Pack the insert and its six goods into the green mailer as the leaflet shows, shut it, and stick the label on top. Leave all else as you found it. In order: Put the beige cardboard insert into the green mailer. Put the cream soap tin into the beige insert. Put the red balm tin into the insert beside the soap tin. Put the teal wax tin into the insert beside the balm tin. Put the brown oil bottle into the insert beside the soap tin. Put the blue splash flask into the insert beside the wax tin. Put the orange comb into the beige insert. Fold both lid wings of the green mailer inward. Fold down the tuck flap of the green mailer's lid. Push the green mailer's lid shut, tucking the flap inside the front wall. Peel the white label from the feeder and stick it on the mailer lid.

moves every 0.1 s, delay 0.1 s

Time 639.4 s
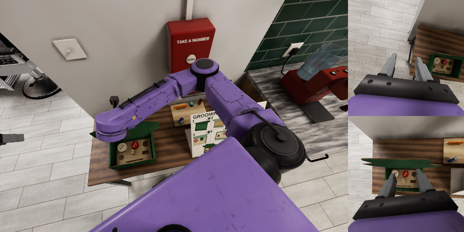C560 R445632315481588544592500540054e524584338 L348622293491591541598500521050e375554192 E468560

R531432511494489497500
R541439517494489497500
R549447521494489498500
R556457526496490498500
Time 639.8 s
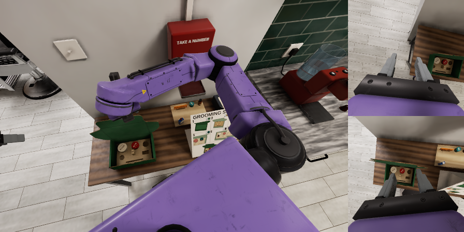C560 R455612319479591536587500550054e535575342 L348622293491591541598500521050e375554192 E468560

R561467530497490499500
R565477533499491500500
R567485535500491501500
R568493536501492502500
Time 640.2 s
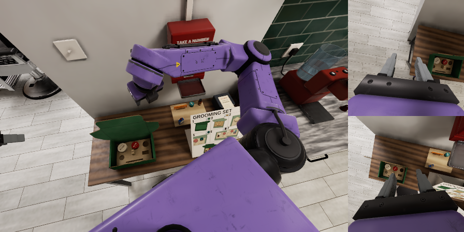C560 R474601328475592531581502559054e559572342 L348622293491591541598500521050e375554192 E468560

R568498537502493502500
R568504537502493502500
R567507537502494501500
R566511537501494501500
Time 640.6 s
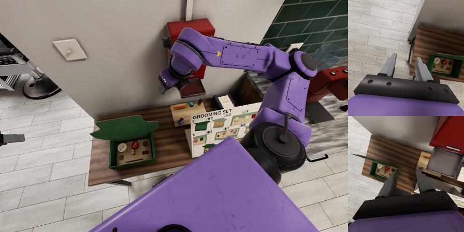C560 R494601340470591530575503566054e588573331 L348622293491591541598500521050e375554192 E468560

R566513537501495501500
R566516537501495501500
R565518537502495502500
R565520537502495502500e529490440
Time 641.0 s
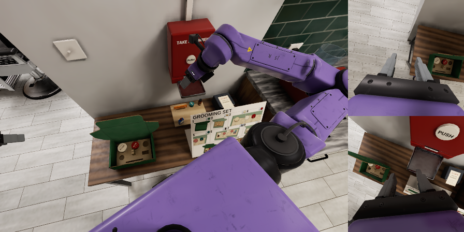C560 R515605352467590529571503570054e609571310 L348622293491591541598500521050e375554192 E468560

R564522537502495502500e520491450
R564524537501494502500e514491459
R563525537501494502500
R562528536501494502500
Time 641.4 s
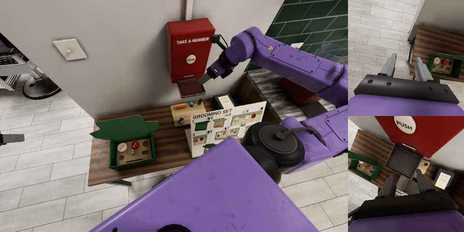C560 R535611363463589528566504575054e617568293 L348622293491591541598500521050e375554192 E468560

R560530536502493502500
R559534535503493502500
R556538534503492502500
R552545532502492501500e498506510
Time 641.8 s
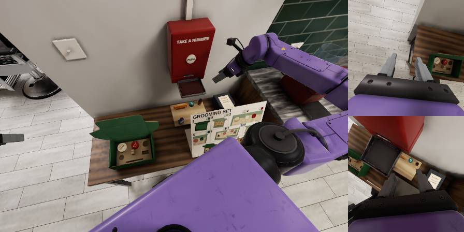C560 R554621375459587527560504580054e619568288 L348621293491591541598500521050e375554192 E468560

R546551530502491500500e495505519
R534560524502490500500
R521567518502490499500
R502571508502490499500
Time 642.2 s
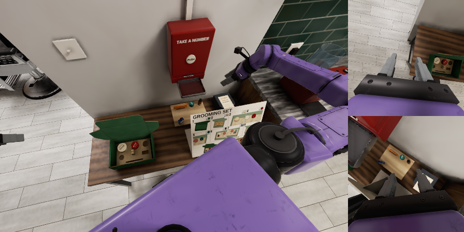C560 R567637384455586524552503585054e617570292 L348622293491591541598500521050e375554192 E468560

R486571499501490498500
R472570491501490499500
R464568487501490499500
R461567485501491499500
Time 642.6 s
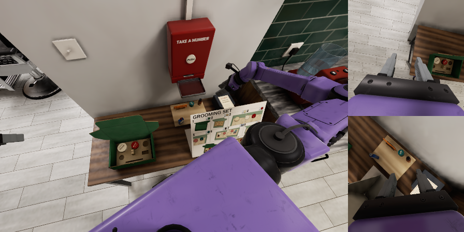C560 R564659384453586520542502591054e614574301 L348621293491591541598500521050e375554192 E468560

R459565486501491499500
R458559492501492499500
R457552500501493499500
R456538512
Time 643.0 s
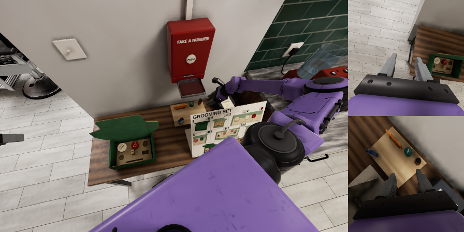C560 R552679381452587516533501594054e608578312 L348621293491591541598500521050e375554192 E468560

R456525522
R458515529
R461508531
R466504526
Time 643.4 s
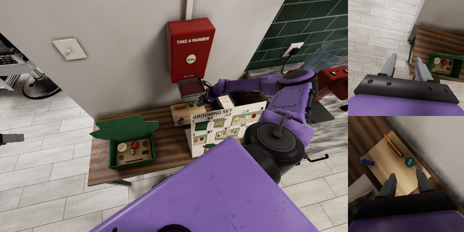C560 R539688387452587515530500595054e597583324 L348622293491591541598500521050e375554192 E468560

R472502518
R481501510
hold
hold
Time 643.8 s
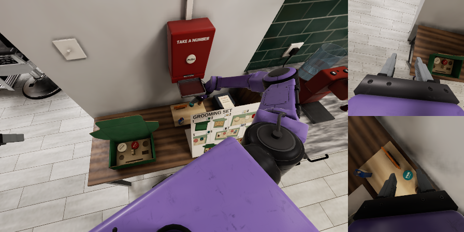C560 R530689393453587515530500595054e588586330 L348622293491591541598500521050e375554192 E468560

hold
hold
R500510500
R500520500
R500529499
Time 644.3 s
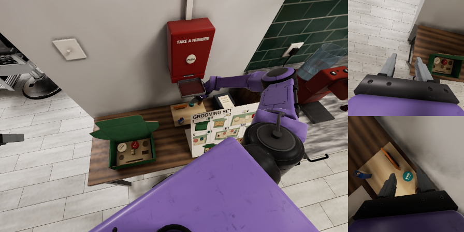C560 R530690394453587515531500595054e587586330 L348622293491591541598500521050e375554192 E468560

R499530500
R500528499
R500522500
R500515499
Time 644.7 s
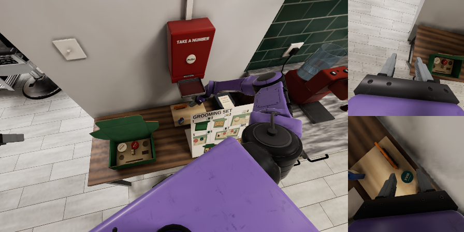C560 R530699393453587515531500595054e583592331 L348622293491591541598500521050e375554192 E468560

hold
hold
R500500500500500500460
R500500500500500500460
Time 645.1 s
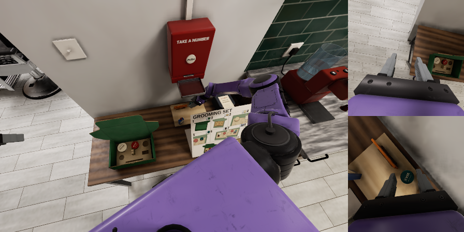C560 R530702393452587515531500595054e582595332 L348622293491591541598500521050e375554192 E468560

R500500500500500500460
R500500500500500500490
R501500500500500500490
R501500500500500500490
hold
hold
R500500500
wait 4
R500482501
R501465499
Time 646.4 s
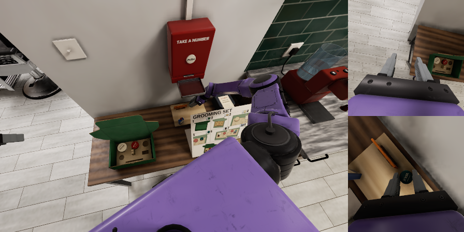C560 R530702393452587515531500595035e582595332 L348622293491591541598500521050e375554192 E468560

R509455493
R519459483
R530472474
R537483468
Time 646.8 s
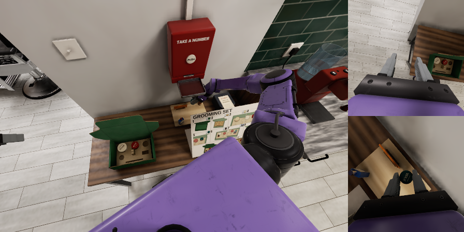C560 R532691392453587516531500595035e589587329 L348622293491591541598500521050e375554192 E468560

R541487466
R541483467
R539469470499501501500
R537455473497502501500
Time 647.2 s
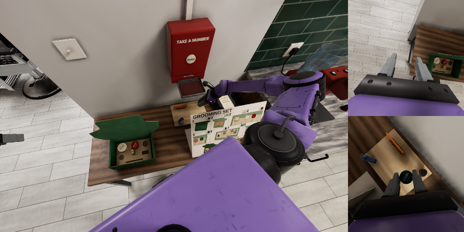C560 R544685382453587516531500595035e601581320 L348622293491591541598500521050e375554192 E468560

R534442478497503501500e534481449 Le500500499
R532436482496503501500
R531433484496503501500
R529431485496503501500
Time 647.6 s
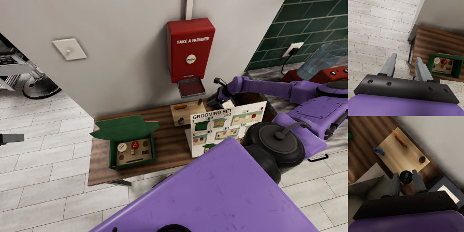C560 R554672375452586515533502594035e613576304 L348622293491591541598500521050e375554192 E468560

R527430484496503501500
R524429483496503501500e511485459
R517428481495503501500e508484463
R507428479495504501500e505485468
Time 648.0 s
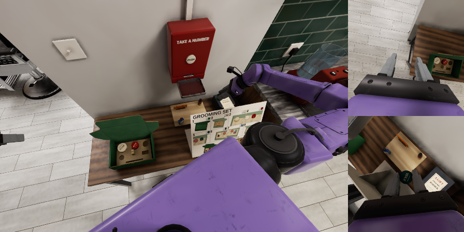C560 R564648370452587514537506593035e618571289 L348622293491591541598500521050e375554192 E468560

R493430477495504501500e503487473
R480433476495506500500e502488477
R466440475496508498500
R455447475496511495500
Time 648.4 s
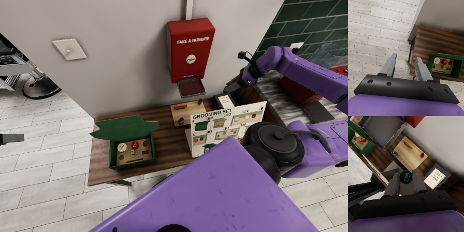C560 R565629364452587512541510591035e620566279 L348622293491591541598500521050e375554192 E468560

R446456476497512494500
R441463477497512494500
R436470479498511494500e495498532
R434475479498510494500
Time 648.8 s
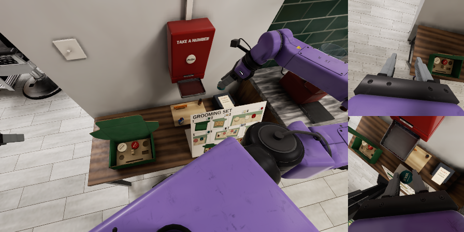C560 R549611356459590514553511584035e620565279 L348622293491591541598500521050e375554192 E468560

R431481479498510495500
R430486479498510495500
R429493478498510495500
R430499477498510495500
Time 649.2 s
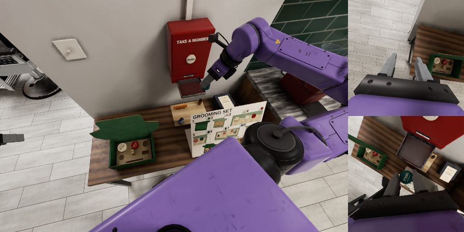C560 R528604349467593516562509578035e616566295 L348622293491591541598500521050e375554192 E468560

R431508475499510495500
R433516474499510495500
R435525473499510495500
R438531472499510495500
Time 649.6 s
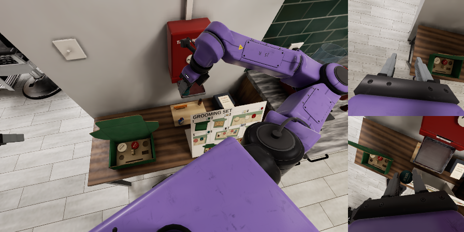C560 R506605341474595518571506570035e601574320 L348622293491591541598500521050e375554192 E468560

R443537473501513497500
R447542474504516499500
R451547475506520501500
R454551475508522502500
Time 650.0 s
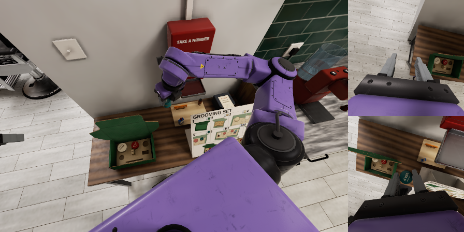C560 R488616333482596521580502560035e579582336 L348622293491591541598500521050e375554192 E468560

R457554476508523502500
R460557476508522502500
R463560477508522502500
R466562477508521502500
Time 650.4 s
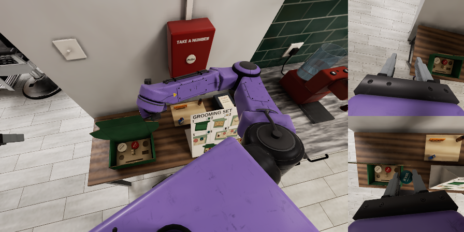C560 R473633326487594533592499539035e557589341 L348622293491591541598500521050e375554192 E468560

R469563477507520502500
R471564477507519501500
R473566477506518501500e451539476
R474566478506517501500
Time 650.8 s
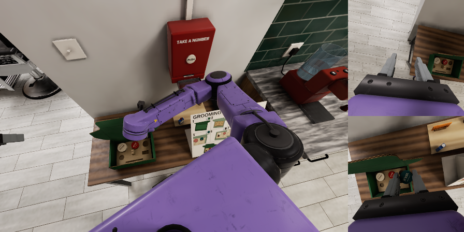C560 R463652318494590542599499517035e538598338 L348622293491591541598500521050e375554192 E468560

R477565479506516502500
R480558482505514502500
R487542487504510501500
hold
